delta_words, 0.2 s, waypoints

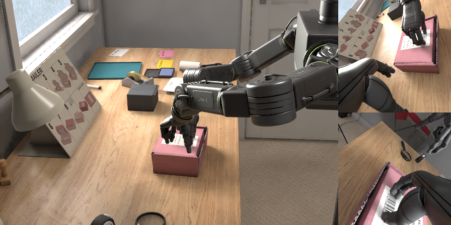R 56 757 1407, -1 100 0, -33 0 -94, 34, tips 13 17 105, 20 65 105, 5 62 105, -8 34 55, -18 33 50. L 13 674 1214, 6 99 -9, 55 -10 -83, 81, tips 13 11 103, 20 -89 104, 5 -89 105, -8 -34 55, -18 -33 50. Base. Camera 1590, -1 43 90, 100 2 0

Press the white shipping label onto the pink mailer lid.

R right 1 up 29 away 9 cw 2 open 24t502489500i500508500m500517501r500501500l500500500 L left 1t500500500i500500500m500500500r500500499l500500500 B500500500
